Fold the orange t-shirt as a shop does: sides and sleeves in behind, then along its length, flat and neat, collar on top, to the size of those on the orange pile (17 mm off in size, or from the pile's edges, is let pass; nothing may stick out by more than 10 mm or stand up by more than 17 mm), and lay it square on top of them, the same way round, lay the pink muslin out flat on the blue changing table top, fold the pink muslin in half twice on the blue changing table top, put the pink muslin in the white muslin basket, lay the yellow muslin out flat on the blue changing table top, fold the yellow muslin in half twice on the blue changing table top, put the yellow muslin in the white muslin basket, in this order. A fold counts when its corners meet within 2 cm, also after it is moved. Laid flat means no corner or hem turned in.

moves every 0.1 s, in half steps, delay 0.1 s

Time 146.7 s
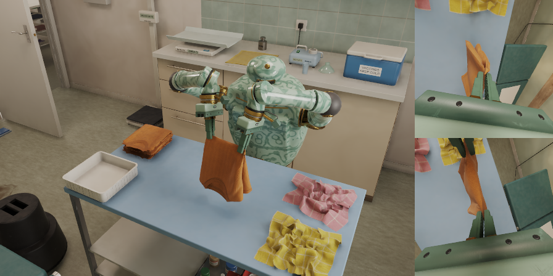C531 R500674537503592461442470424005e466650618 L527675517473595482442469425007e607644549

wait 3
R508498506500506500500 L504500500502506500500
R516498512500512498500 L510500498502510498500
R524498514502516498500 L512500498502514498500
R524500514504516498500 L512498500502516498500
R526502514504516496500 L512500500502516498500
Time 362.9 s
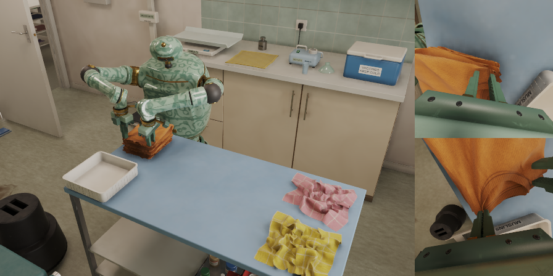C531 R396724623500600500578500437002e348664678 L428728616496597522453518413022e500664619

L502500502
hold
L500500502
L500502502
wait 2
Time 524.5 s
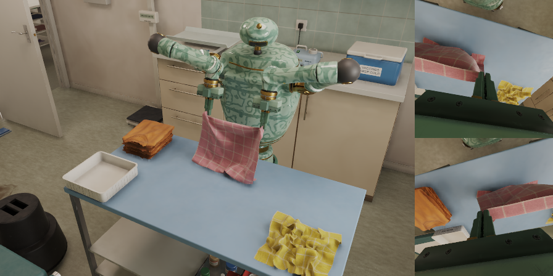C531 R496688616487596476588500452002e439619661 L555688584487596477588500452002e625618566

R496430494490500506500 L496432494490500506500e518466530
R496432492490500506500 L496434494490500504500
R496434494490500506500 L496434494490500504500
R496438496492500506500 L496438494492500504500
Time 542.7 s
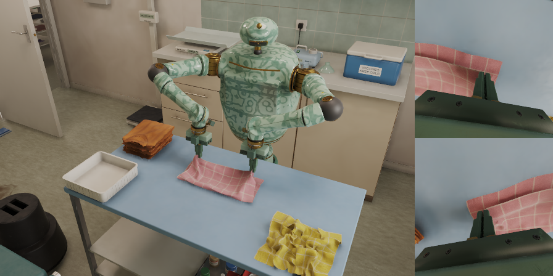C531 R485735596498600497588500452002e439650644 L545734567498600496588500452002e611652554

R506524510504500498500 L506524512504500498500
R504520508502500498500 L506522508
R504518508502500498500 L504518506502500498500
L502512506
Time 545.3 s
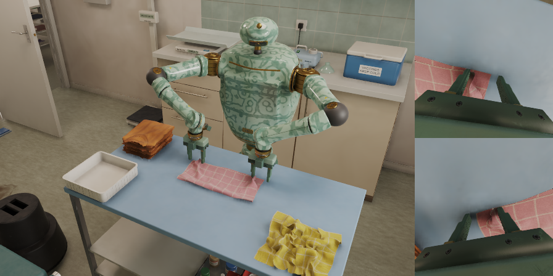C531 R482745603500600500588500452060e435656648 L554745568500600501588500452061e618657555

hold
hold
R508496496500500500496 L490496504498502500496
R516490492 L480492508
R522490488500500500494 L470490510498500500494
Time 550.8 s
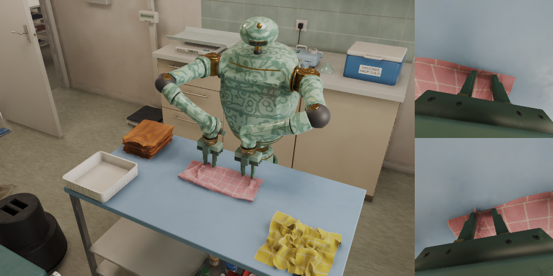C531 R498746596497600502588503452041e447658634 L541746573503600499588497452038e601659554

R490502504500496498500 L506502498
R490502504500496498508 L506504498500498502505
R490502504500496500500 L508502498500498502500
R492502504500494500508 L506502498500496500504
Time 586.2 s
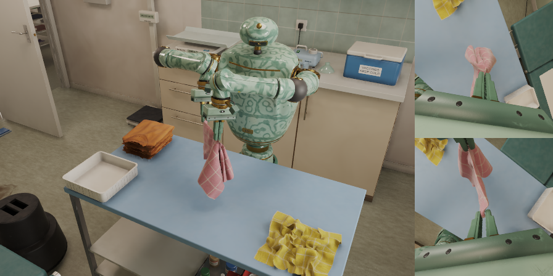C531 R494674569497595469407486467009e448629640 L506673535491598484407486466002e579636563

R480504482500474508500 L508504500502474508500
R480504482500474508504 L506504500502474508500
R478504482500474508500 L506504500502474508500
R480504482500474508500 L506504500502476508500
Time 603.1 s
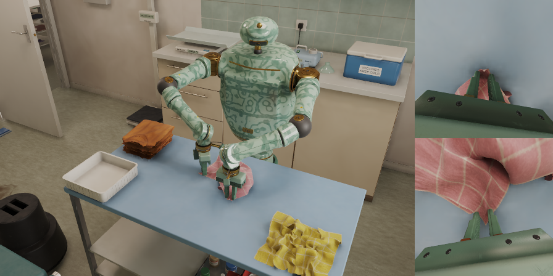C531 R492746581500600502514502401018e450662632 L520746538501600499411501547019e586673559

hold
R500506500500500500495 L502508500500500500495
hold
hold
L502506500
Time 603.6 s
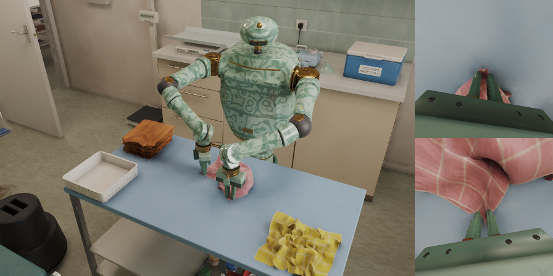C531 R492746581500600502514502401014e450662632 L520746538500600499412501547014e586673559

R500506500500500500496 L502506500500500500495
L502508500
R500506500500500500497
hold
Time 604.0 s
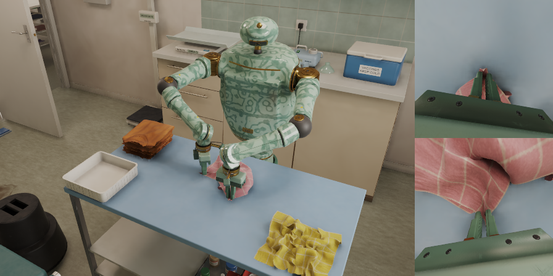C531 R492746581500600502515502401004e450662632 L520746538500600499412501547009e586673559

L502506500500500498497
hold
L502508500500500500506
hold
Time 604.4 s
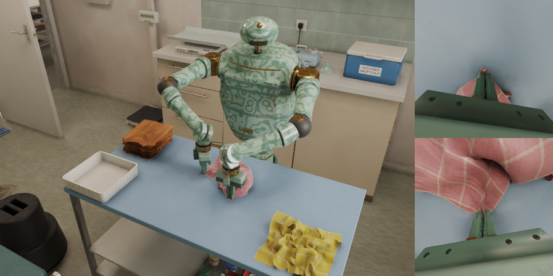C531 R492746581500600502515502401004e450662632 L520746538501600499412501547002e586673559

R500506500500500500497 L502508500502500500497
hold
hold
L502506500
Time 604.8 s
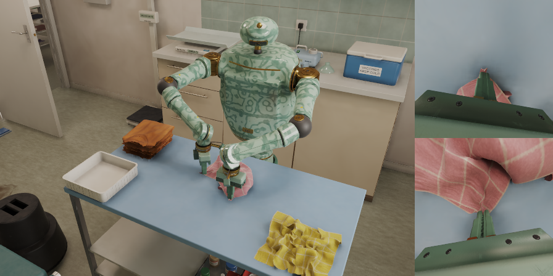C531 R492746581500600502515502401002e450662632 L520746538500600499412500547000e586673559

hold
L502508500
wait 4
L500494500
L502486500500498500525
L502480500500498500500
L502478504500500500540
L504484506502500500517
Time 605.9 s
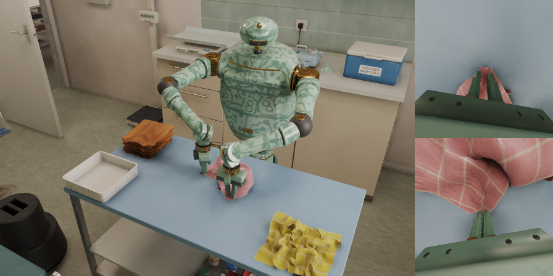C531 R492746581500600502515502401002e450662632 L520744538500600499411500546026e587672558

L504494506
L502498504500500500500
hold
L500500500
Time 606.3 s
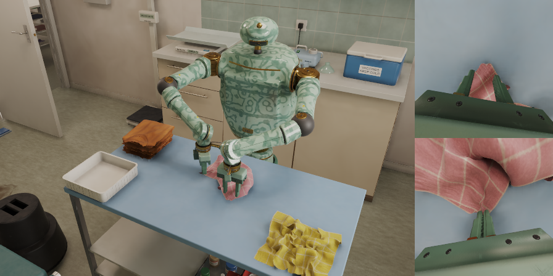C531 R492746581500600502515502401002e450662632 L521742539500600500411500546043e588670558

hold
hold
L500498498500484500500
L500496496500468500497
L498494496500462500500
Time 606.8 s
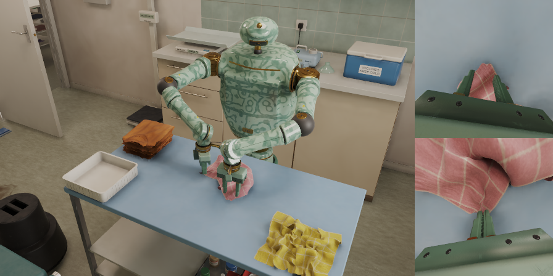C531 R492746581500600502515502401002e450662632 L520741539500600500407500536043e588670558

L498496496500462498500
L498496496500462498500
L498496496500462500497
L498496496500462500500
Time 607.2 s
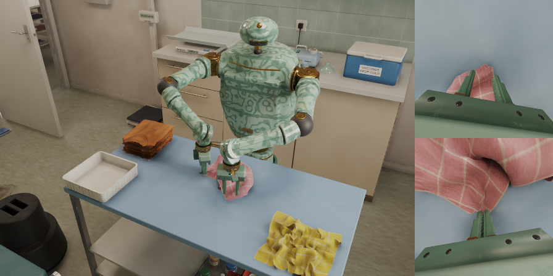C531 R492746581500600502515502401002e450662632 L520740538501600500401501512036e588671558

L500496496500462500500
L498498496500462500500
L498498496500462500497
L498498496500462500500
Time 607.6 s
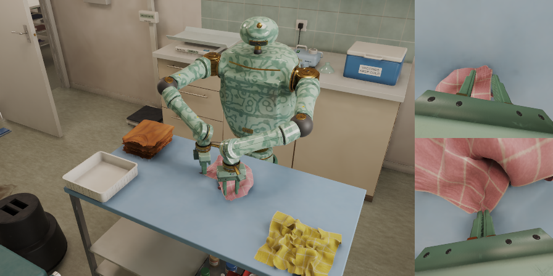C531 R492746581500600502515502401002e450662632 L520740537501600500401501483033e587671558

L498500496500462500500
L498500496500462500500
L498500496500462500497
L498502496500464500500
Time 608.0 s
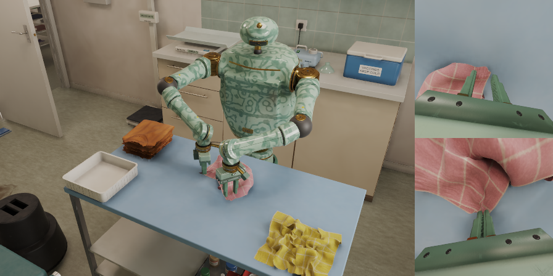C531 R492746581500600502515502401002e450662632 L519740536500600500410500456030e587672558

L496502496500462500500
L496502496500462500500
L498502494500462500497
L500502494500462500500
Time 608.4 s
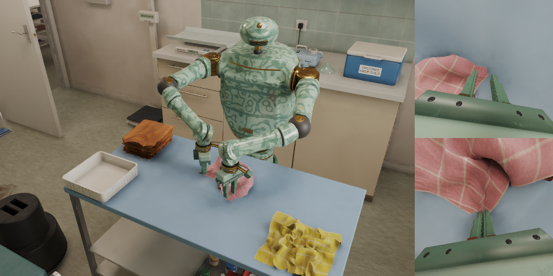C531 R492746581500600502515502401002e450662632 L519740535500600500426500433027e586674559

L500502498500464500500
L498504500500466500500
L498508500500472500500
L500518498500480500500
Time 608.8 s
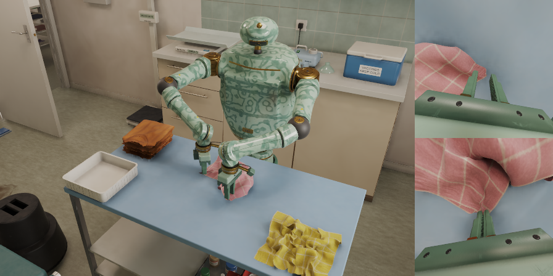C531 R492746581500600502515502401002e450662632 L518741535500600500446500416028e585675559

L500526498500486500500
L500520500
L500510502
hold
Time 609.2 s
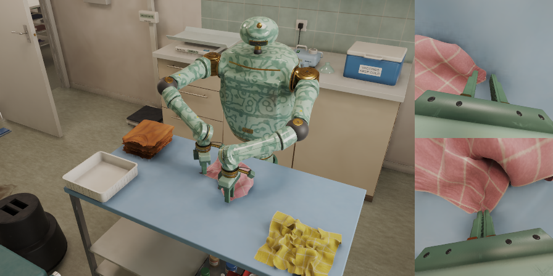C531 R492746581500600502515502401002e450662632 L518745534500600500453500411028e584678560

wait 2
L500500500
L500502500
L500504500
L500506500
L500506500
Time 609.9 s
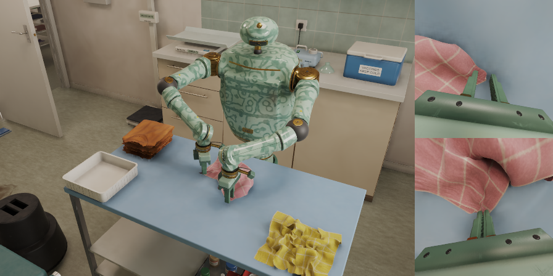C531 R492746581500600502515502401002e450662632 L518746535500600500453500412028e584678561

L500506500
hold
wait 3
L502506500500500500494
L502506502502500500500
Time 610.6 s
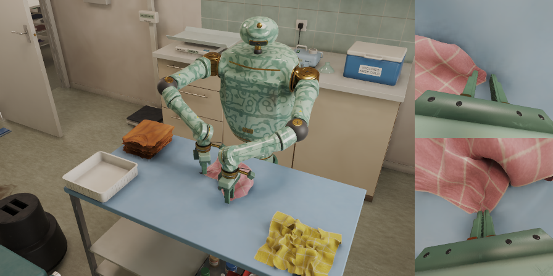C531 R492746581500600502515502401002e450662632 L518746535500600500453500412028e584678561

L502506502502500498494
L502504502502500498500
L502504502502500498494
hold
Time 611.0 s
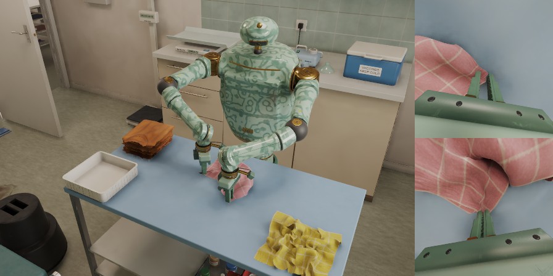C531 R492746581500600502515502401002e450662632 L519746535501600501453502412016e584678561

L502504504504500498497
L504506504
L504504504502500498497
L504504504502500498500
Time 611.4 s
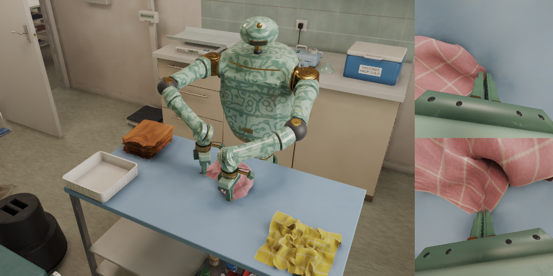C531 R492746581500600502515502401002e450662632 L519746535502600503453504412006e583678561

hold
L502506502
hold
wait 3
R500494500498500500500 L502494502500498500500
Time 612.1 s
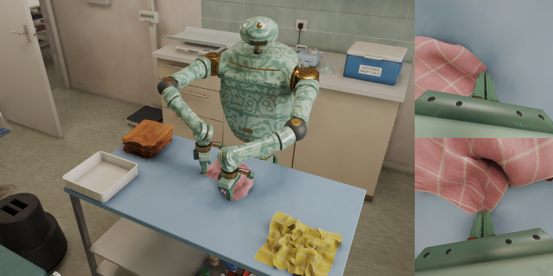C531 R492746581500600502515502401002e450662632 L519746536503600504453505412002e583678561

R498480500 L502480502498498502500
R498468500496502500500 L502468500496500504500
R498462502 L504464502496500504500
R496460502498500502500 L504460502496496502500
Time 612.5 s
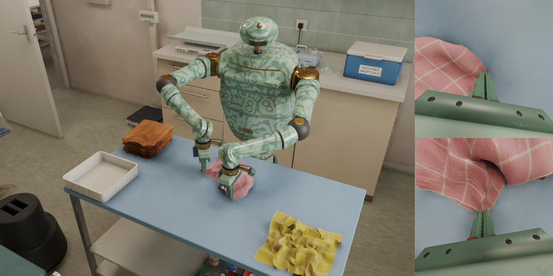C531 R491742581500600500514500401002e449659633 L519742536501600502454502411002e586677560

R492458500498498502500 L504458500496494502500
R488456498498498502500 L504456500496494502500
R482454496498498502500 L508454502498492502500
R476454496496498502500 L510450502498492502500
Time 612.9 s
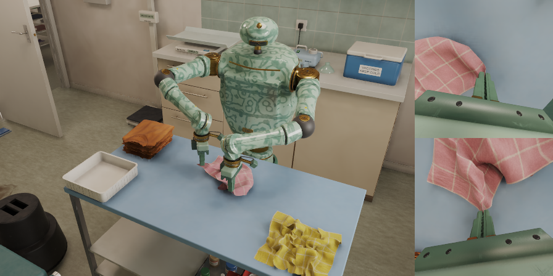C531 R489733580499600498515498401002e447653634 L520733536499600499457499410002e589672558

R472452494496498502500 L512448502498492502500
R468450494498498502500 L514444502496490502500
R466448492498498502500 L516444502496490502500
R466446490496498502500 L516444500496490502500
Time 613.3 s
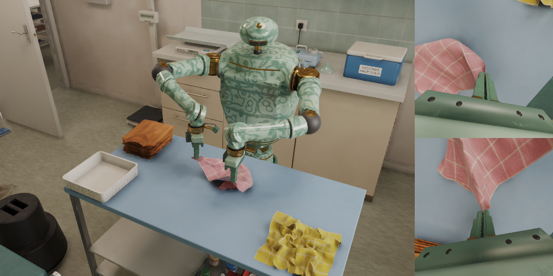C531 R483722579497600496517496401002e444647638 L523721536497600496464496407002e594667556

R464446490496498502500 L516442500498490502500
R468444492496496502500 L512438500498490502500
R472440492496496504500 L510436498496492502500
R476438492494498504500 L510436498494494502500
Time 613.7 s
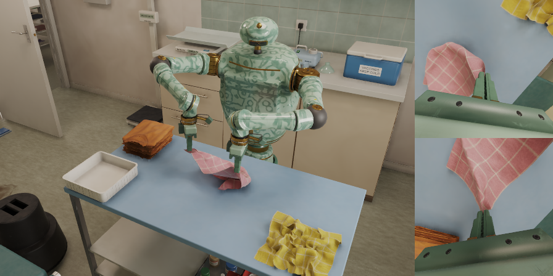C531 R475709576496600492520493402002e442639643 L526707536496600493471492405002e599658554

R482438492492500504500 L510436498492494504500
R484436492492500506500 L508436498492494506500
R484436494492498506500 L508436498492496506500
R484434494492498506500 L508436496492496506500
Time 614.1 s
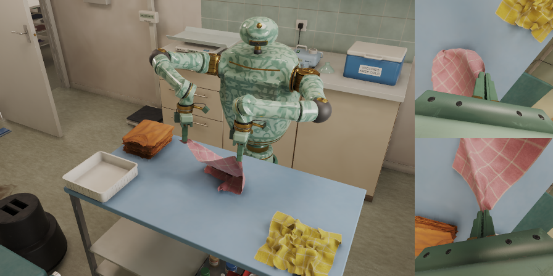C531 R471697575493599487520489403002e442633645 L527695535493599488475486404002e601653554

R486436494492500504500 L508438498492496504500
R486438494492500504500 L506438498492496504500
R486438494490498506500 L506438496492496506500
R488438496492498506500 L506440498494496506500
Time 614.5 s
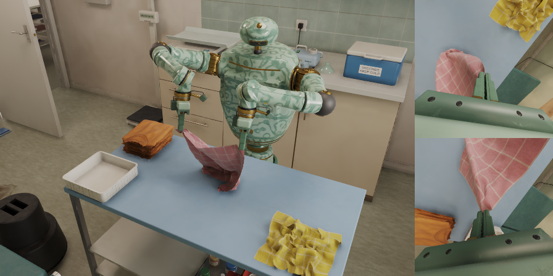C531 R468684573490598481521484404002e442627649 L529682534489598482478480404002e604646555

R490440496492500506500 L506442498494496504500
R492440494492500504500 L506442498492496504500
R492444496492498504500 L506446498492496504500
R492446496492498504500 L504448498494496504500
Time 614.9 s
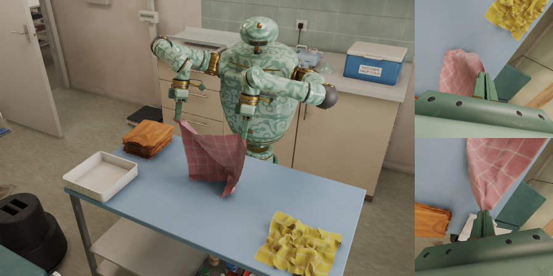C531 R466671572486596476523479405002e444621652 L530670534487596476482474405002e605639556

R492446496494500504500 L504450498494496504500
R494450498494500504500 L504454498494496504500
R498456498494498504500 L504456498494496504500
R498456498494500504500 L502460498494496504500
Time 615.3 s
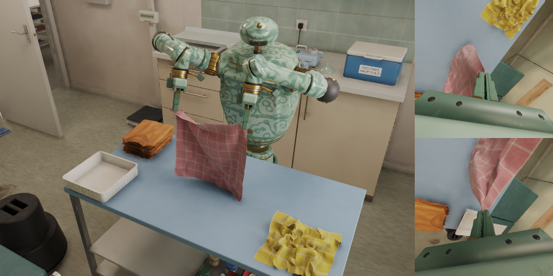C531 R464659571484594470525475406002e446615654 L531658533484595471486469406002e606633558

R498460500496500504500 L502464500494498504500
R498464500496498504500 L502466500
R498470500496500502500 L504470498496498502500
R500480500496500500500 L502482500
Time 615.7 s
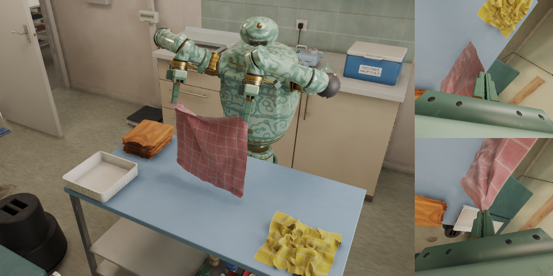C531 R464651571481593467525473407002e447612656 L531651532483593468488466407002e606629559

hold
hold
L500500500
hold
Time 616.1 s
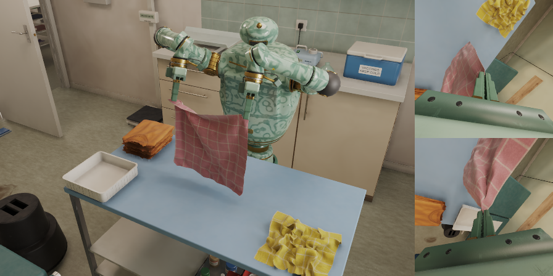C531 R464650571482592467525472408002e447612656 L531651532483593468488465407002e606629559

hold
R500510506502500500500 L504508504
R498520510504498500500 L508518508502500500500
R498526512504498498500 L512524510504500500500
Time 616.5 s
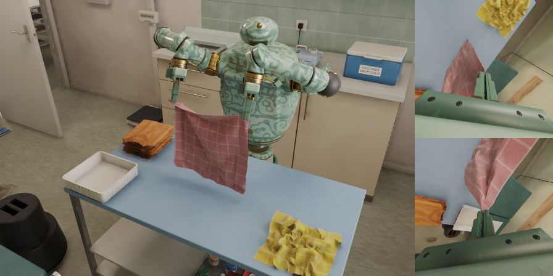C531 R464652571482593468526473407002e447612656 L532652533483593468488466407002e607629559

R500528514504498498500 L514526510504500498500
R504530516504498498500 L514530514504500498500
R506530518506498498500 L514530516504500498500
R508532520506500498500 L514532520504500498500
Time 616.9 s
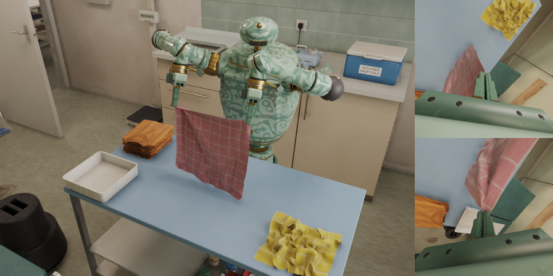C531 R464658574484594470527475407002e445614657 L534658535483594470488468406002e610633558

R512534524506500498500 L516534524504500496500
R514534528506500496500 L516534528506500496500
R516536530 L516536530506500496500
R518538532506500498500 L516538530506500496500
